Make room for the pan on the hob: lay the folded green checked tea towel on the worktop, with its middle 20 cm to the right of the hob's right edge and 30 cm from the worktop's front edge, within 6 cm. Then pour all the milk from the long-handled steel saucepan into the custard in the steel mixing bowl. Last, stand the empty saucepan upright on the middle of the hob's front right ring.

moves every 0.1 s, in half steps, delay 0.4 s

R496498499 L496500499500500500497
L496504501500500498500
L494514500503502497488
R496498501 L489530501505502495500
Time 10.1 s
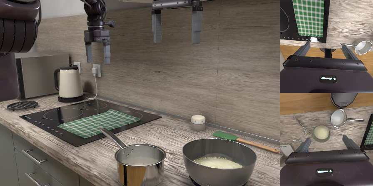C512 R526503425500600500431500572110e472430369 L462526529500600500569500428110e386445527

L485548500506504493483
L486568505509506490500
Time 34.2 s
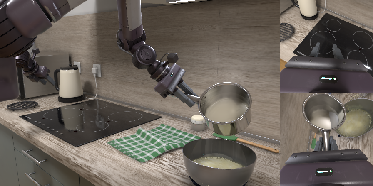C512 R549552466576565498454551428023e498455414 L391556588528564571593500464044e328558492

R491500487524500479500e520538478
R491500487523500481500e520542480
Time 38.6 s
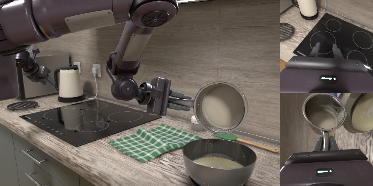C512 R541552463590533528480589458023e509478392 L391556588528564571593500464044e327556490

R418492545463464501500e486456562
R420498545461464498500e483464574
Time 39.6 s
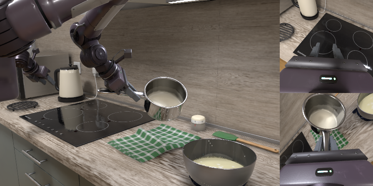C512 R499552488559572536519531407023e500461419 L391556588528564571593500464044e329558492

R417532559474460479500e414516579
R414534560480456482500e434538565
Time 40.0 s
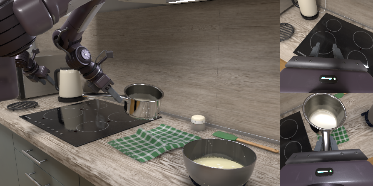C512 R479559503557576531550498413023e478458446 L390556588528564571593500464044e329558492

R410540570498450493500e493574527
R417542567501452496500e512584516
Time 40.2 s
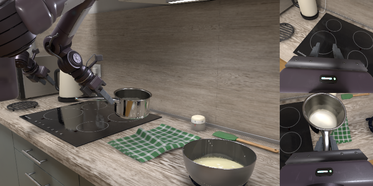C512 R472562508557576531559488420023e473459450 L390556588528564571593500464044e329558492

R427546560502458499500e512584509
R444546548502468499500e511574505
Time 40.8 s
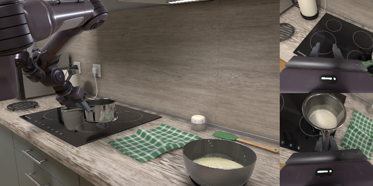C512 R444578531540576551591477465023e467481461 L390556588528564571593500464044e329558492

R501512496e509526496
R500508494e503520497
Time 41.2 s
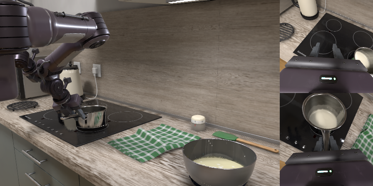C512 R438587537533577554594476477023e468494461 L390556588528564571593500464044e329558492

Re502500500
hold
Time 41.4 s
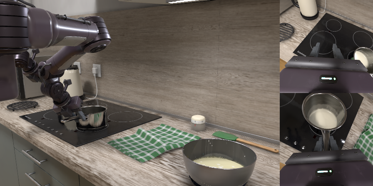C512 R438589537533576556594477476023e469498460 L390556588528564571593500464044e329558492

hold
hold
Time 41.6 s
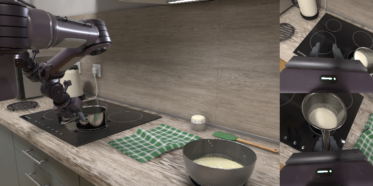C512 R438589537533577555594476476023e469499460 L390556588528564571593500464044e329558492

hold
R499502496499500504519e510512494
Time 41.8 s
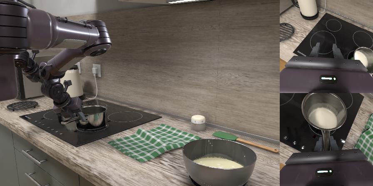C512 R438589537533577555594476476023e469499460 L390556588528564571593500464044e329558492

Re508514494
R499500496
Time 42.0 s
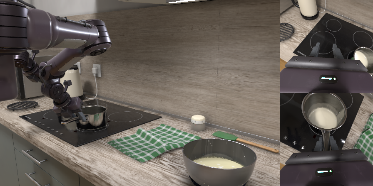C512 R438589537533577555594476476023e469498460 L390556588528564571593500464044e329558492

hold
hold
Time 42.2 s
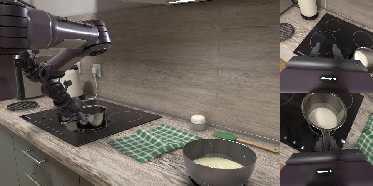C512 R438589537533577555594476476023e469498460 L390556588528564571593500464044e329558492

hold
R500498498500500500513
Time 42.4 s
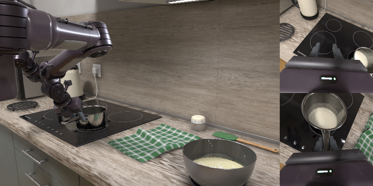C512 R438589537533577555594477476023e470500459 L390556588528564571593500464044e329558492

R500498498
R499498496
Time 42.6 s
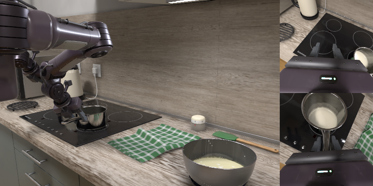C512 R438589537532577555594477476042e470500459 L390556588528564571593500464044e329558492

hold
R499496496
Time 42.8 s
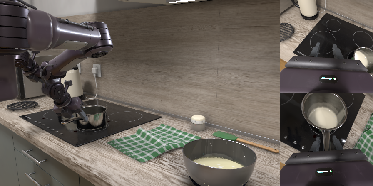C512 R438589537532578555595478476042e471500459 L390556588528564571593500464044e329558492

R499494496
R498490493
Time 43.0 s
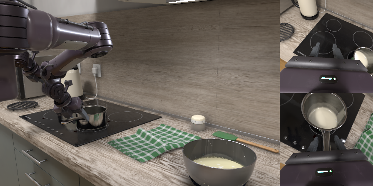C512 R438589537532578554595477476055e470500459 L390556588528564571593500464044e329558492

R493480486
R489468479
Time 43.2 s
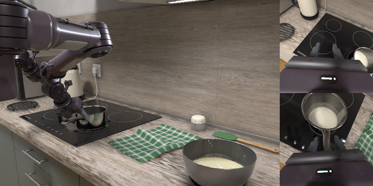C512 R438589537532578554595477476055e470500459 L390556588528564571593500464044e329558492

R487454472
R484442467
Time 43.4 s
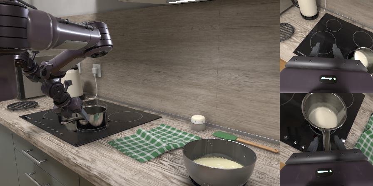C512 R438589537532578554595477477055e471500459 L390556588528564571593500464044e329558492

R482434464
R480432464e497456505
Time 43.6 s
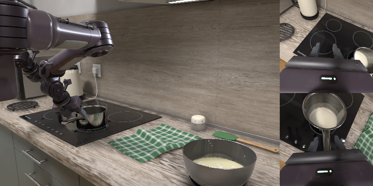C512 R437587536532578554595478477055e471499459 L390556588528564571593500464044e329558492

R482430466e488434505
R483434469e482424506
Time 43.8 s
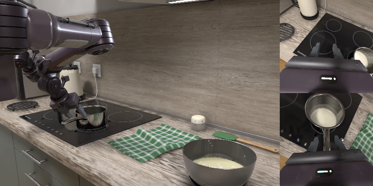C512 R436582533532578555595478477055e472497459 L390556588528564571593500464044e329558492

R486452474e483438502
R492470483e490462499
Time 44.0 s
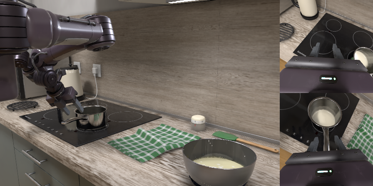C512 R433573529532577555595478477055e473492459 L390556588528564571593500464044e329558492

R498486491
hold
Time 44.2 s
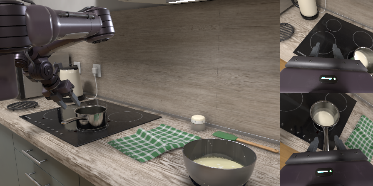C512 R431566525532577555595478477055e471483459 L390556588528564571593500464044e329558491

hold
hold
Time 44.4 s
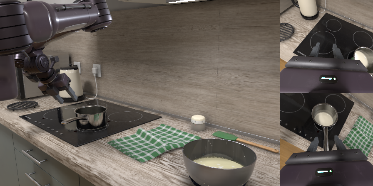C512 R430562523532577555595478477055e470480459 L390556588528564571593500464044e329558492

hold
hold
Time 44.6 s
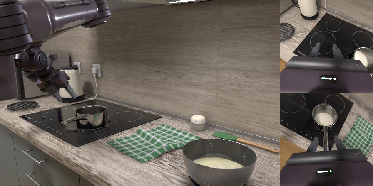C512 R430560523532577555595478476055e470478459 L390556588528564571593500464044e329558492

hold
hold
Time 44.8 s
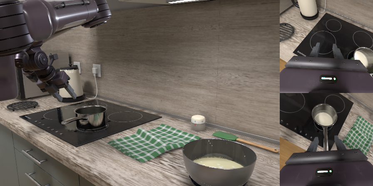C512 R430560523532578554595478476055e470478459 L390556588528564571593500464044e329558492

hold
hold
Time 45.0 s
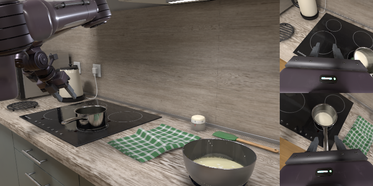C512 R430560523532578554595477476055e470478459 L390556588528564571593500464044e329558492

hold
hold
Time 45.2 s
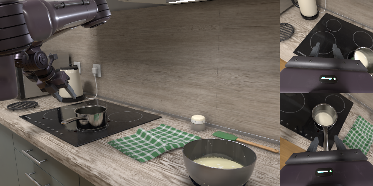C512 R430560523532578554595477476055e470478459 L390556588528564571593500464044e329558492

hold
hold
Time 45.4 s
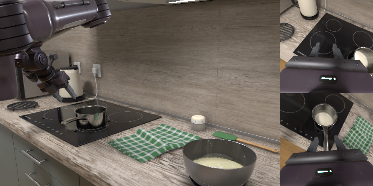C512 R430560523532578554595477476055e470478459 L390556588528564571593500464044e329558492

hold
hold
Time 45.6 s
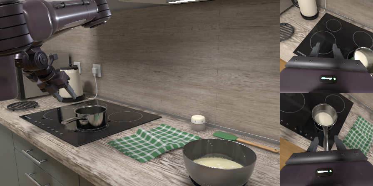C512 R430560523532578554595478476055e470478459 L390556588528564571593500464044e329558492

hold
hold
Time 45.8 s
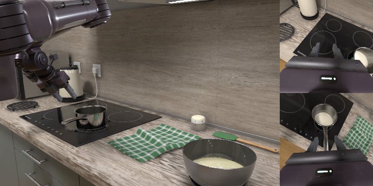C512 R430560523532578554595478476055e470478459 L390556588528564571593500464044e329558492

hold
hold
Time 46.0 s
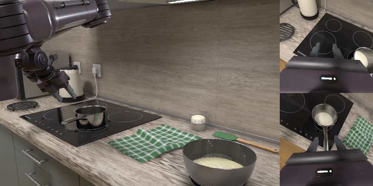C512 R430560523532578554595478476055e470478459 L390556588528564571593500464044e329558492

done
